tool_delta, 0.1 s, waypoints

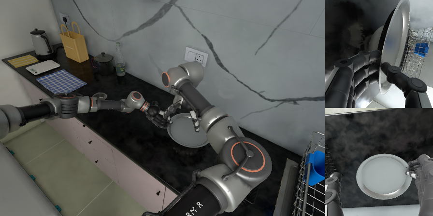R 116 545 552, 0 100 0, -80 0 60, 126, tips 0 -75 145, 23 74 147, 0 74 147, -23 74 147. L 78 728 715, 84 48 -26, 45 -88 -15, 1, tips 0 13 145, 23 -6 145, 0 -6 145, -23 -5 145. Camera 817, 4 65 76, 100 -6 0

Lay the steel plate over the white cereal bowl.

R500500500 L500500500499500500503t500501499i500497500m500497500r500497500
